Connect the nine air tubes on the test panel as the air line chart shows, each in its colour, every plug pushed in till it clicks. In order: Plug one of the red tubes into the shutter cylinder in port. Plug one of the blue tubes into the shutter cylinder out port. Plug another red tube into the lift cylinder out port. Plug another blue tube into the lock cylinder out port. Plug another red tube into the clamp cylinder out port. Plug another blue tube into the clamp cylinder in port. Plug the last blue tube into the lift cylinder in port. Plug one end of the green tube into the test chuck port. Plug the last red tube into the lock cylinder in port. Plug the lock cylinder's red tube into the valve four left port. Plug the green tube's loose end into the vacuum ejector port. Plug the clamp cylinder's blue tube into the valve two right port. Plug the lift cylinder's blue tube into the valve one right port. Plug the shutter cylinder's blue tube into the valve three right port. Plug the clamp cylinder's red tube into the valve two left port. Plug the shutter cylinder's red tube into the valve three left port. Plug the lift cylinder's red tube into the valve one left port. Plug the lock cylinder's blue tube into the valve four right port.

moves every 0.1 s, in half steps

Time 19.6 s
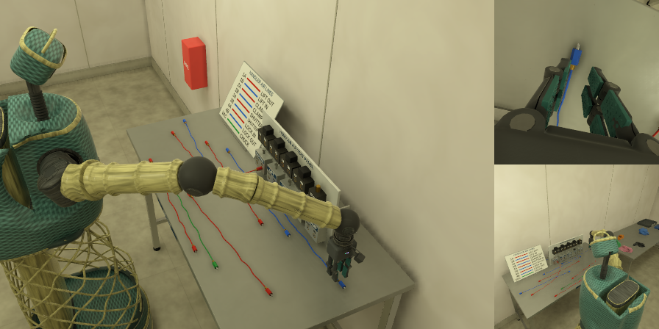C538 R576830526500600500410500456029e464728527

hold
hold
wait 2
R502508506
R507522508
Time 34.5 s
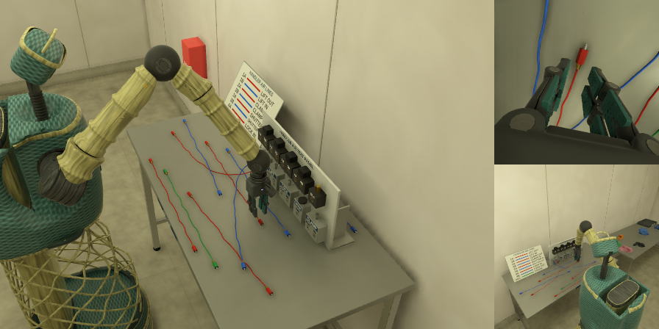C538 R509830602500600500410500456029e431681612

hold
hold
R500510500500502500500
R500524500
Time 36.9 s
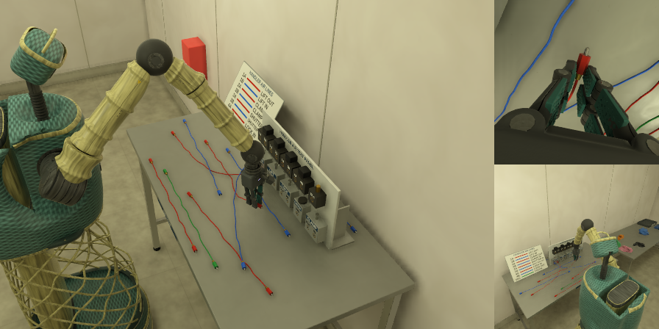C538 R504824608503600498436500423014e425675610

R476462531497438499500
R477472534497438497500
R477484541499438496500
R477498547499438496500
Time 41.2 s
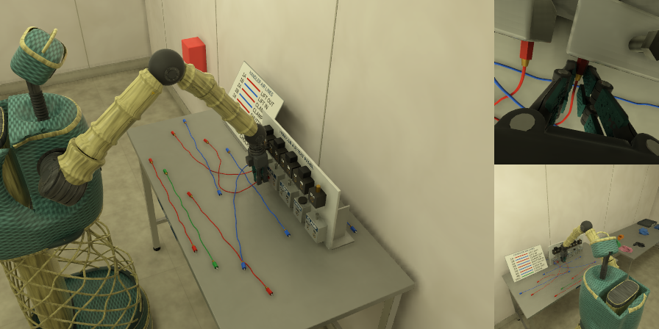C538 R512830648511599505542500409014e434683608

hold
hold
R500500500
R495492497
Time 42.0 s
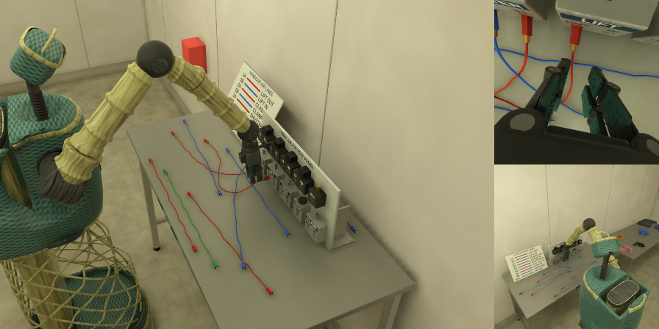C538 R504821640511599505526502403029e427674605

R462476424504560507500
R477490426504564507500
R496498426504564507500
R515500426506564505500
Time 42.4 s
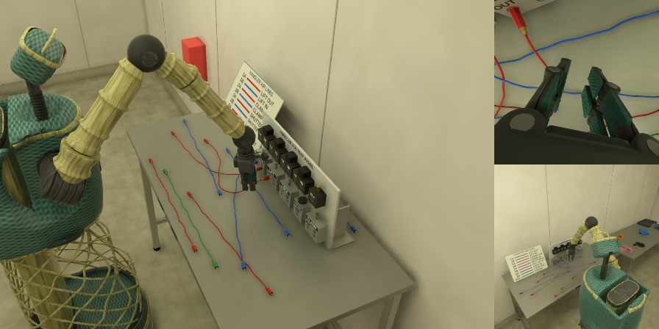C538 R500819626509600504485505401029e421669603

R532504427508564504500
R542510428507562502500
R547512429507562502500
R549510428506562500500
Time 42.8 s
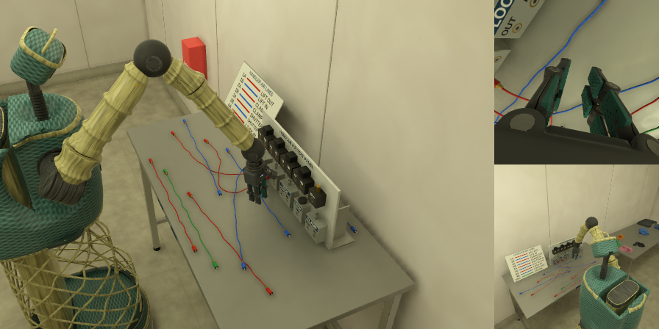C538 R510821608509599506436510424029e426671600

R551510428506562498500
R553514429506560498500
R563520432506550498500
R566526442504536499500
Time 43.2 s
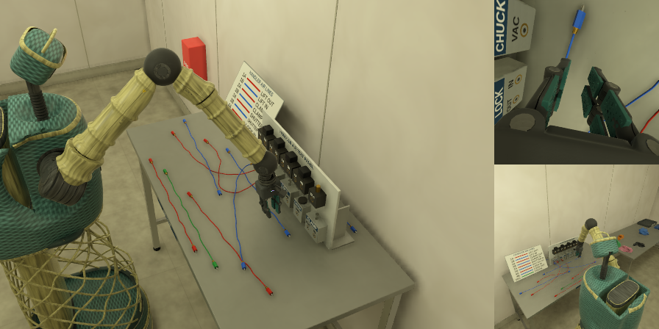C538 R523824593512599506411513456029e433677598

R560528458501520497500
R550526472
R534518483
R522510491
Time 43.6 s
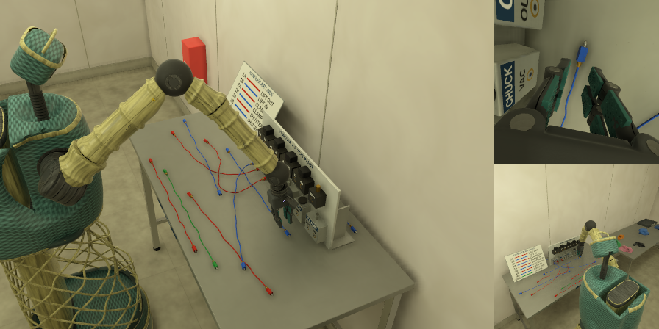C538 R533829587513599506409514461029e442685595

R510504497
hold
hold
hold
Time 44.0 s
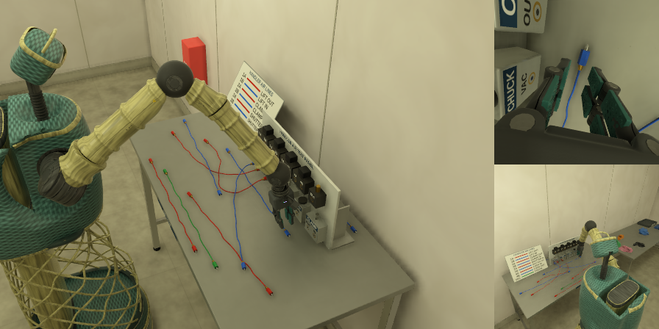C538 R533830587513599505409514461029e443686595

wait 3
R499498503
hold
hold
R500500500
hold
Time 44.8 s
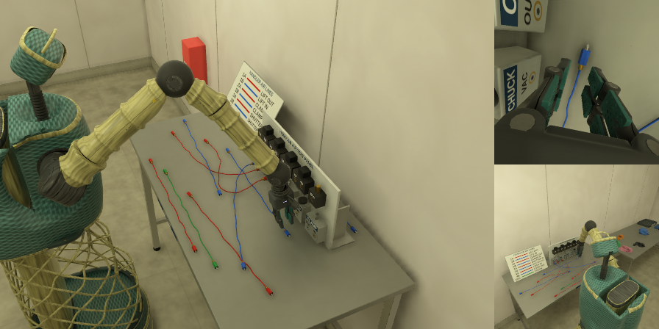C538 R533830587513599505409514461029e443686595

R500510500
R500524500
R500534500500498500500
R500538500
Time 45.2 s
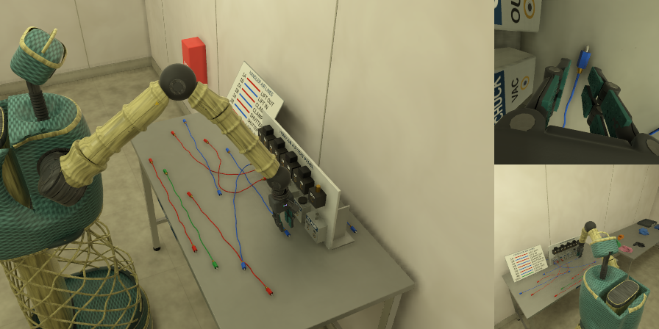C538 R534835587513599506409514460029e445689594

R500532500
R500522500
hold
R499502503
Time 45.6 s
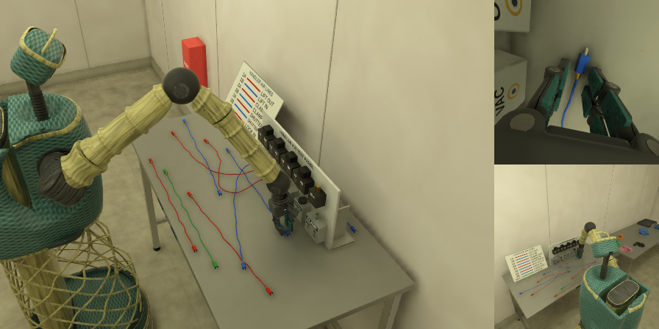C538 R534839587513599506409514460029e447691593

hold
hold
R500502500500500500471
hold
hold
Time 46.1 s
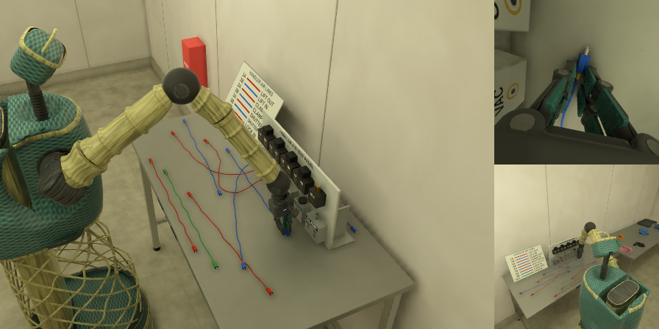C538 R534839587513599506409514460014e447692593

hold
R496490501500498500500
R487468504498494501500
R477450505498482501500
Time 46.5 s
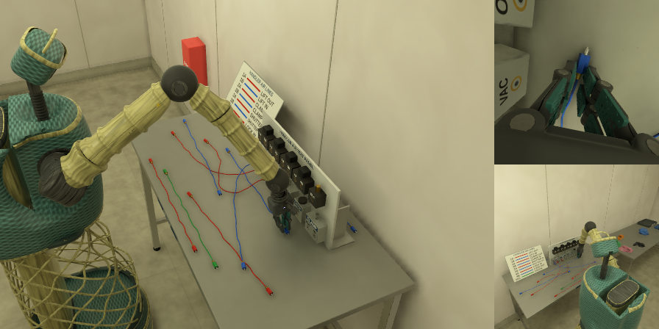C538 R532835588513599505411514457013e446689594

R468442506496462501500
R462450506495446504500
R458462505492438502500
R453474504492438502500
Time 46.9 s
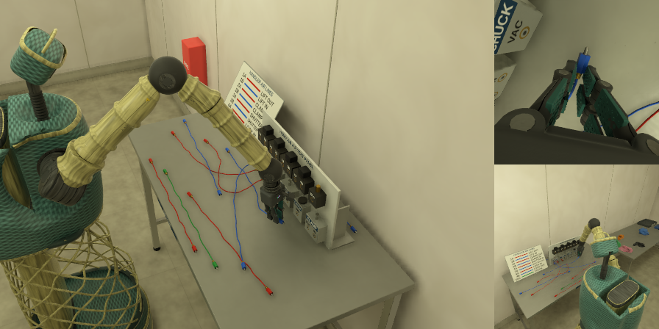C538 R523825589510599506436511424013e438679588

R449478504492438500500
R448484508492438500500
R452488515493438498500
R460492525493438498500
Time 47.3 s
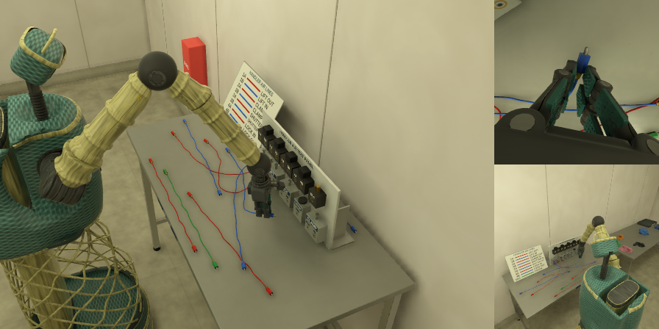C538 R514823590509600504471507404013e433672581

R467496534493438498500
R475502548495438497500
R491508559496442495500
R508516565496450495500
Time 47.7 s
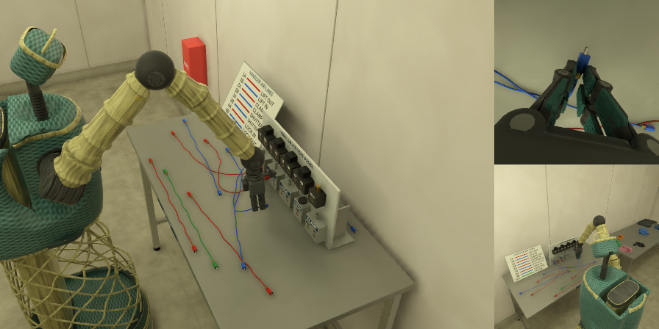C538 R509823602510599504522502402013e431671579

R523524568497464497500
R532530563499476498500
R531526553499484498500
R525520538499490498500
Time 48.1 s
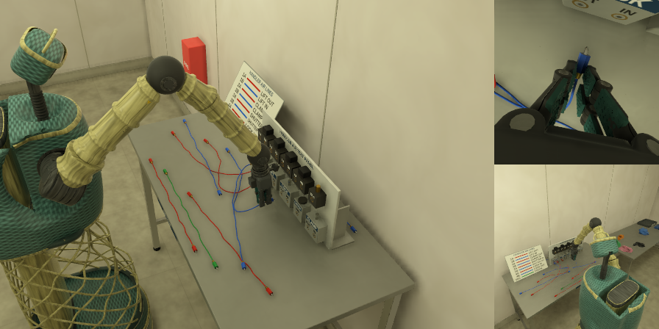C538 R515829614510599504538500408013e437678585

R517512528501494497500
R512508517501496497500
hold
R501500502
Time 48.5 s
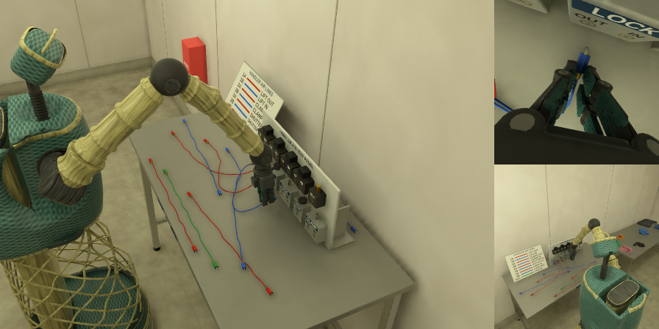C538 R517831617511599505541500409013e440680587

hold
hold
hold
R505498509
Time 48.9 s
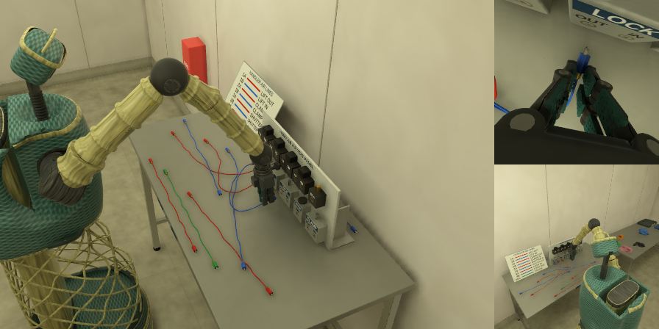C538 R517831617511599505541500409013e440680587

R512494517500498500500
R516496518
R517498515
R516498510
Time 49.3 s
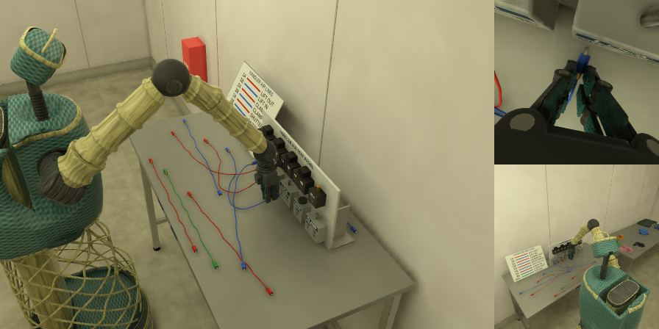C538 R521830621511599505542500409013e441682589

R513498507
R510498505
R510496505
R510494505
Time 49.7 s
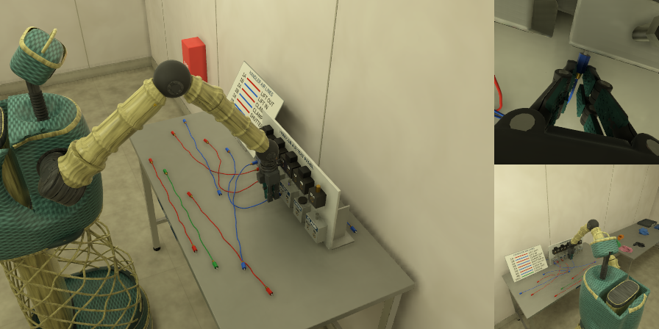C538 R523830622510599505541500409012e442683589

R513494507
R515494508
R517494507
R517496507
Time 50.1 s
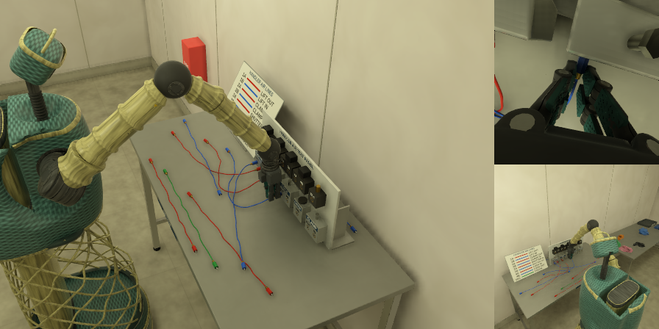C538 R524829622509599505542500409012e442684589

hold
R505498503
R497498499
hold
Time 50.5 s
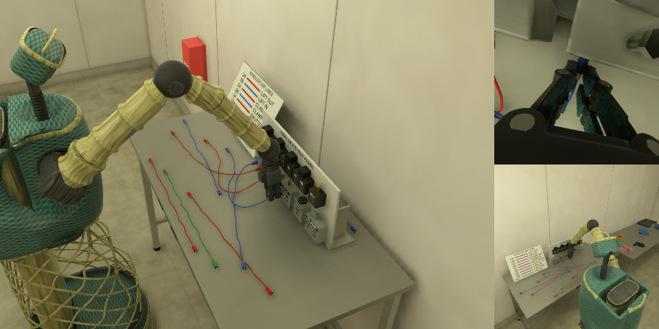C538 R524829622510599505541500409012e442683589

hold
hold
hold
R498498501500500500516
hold
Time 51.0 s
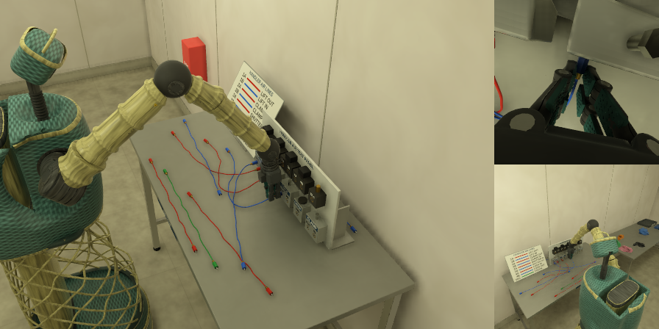C538 R524829622510599505541500409016e442683589

hold
hold
R492488496
R480466490
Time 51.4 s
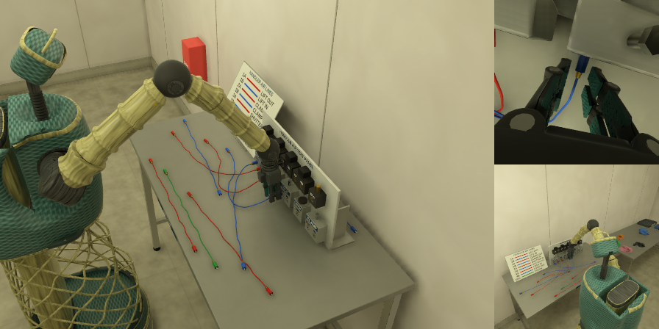C538 R523828622511599505541500409028e441682589

R460450466500512500500
R440450435499532503500
R439464406499546504500
R453480385499556504500
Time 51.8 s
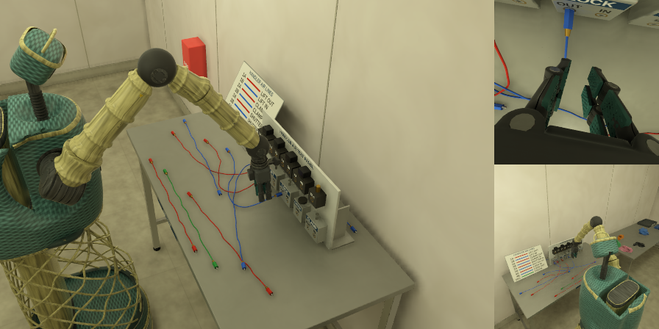C538 R512819609510599503522500402028e430671585

R474496372500560506500
R490504369498560507500
R500510368498560507500
R507512368500560506500
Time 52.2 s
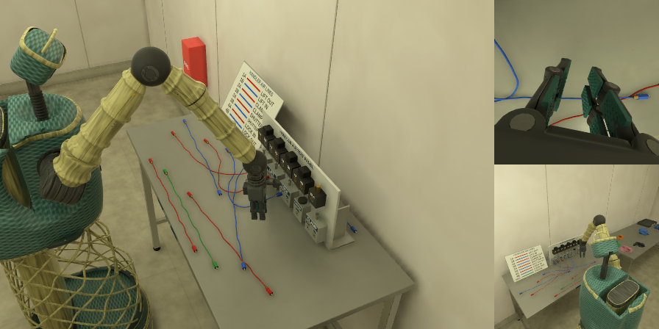C538 R510819581507600499478500402028e429669580

R508512365502560506500
R509512367501558504500
R509512369499558504500
R510512371501556504500
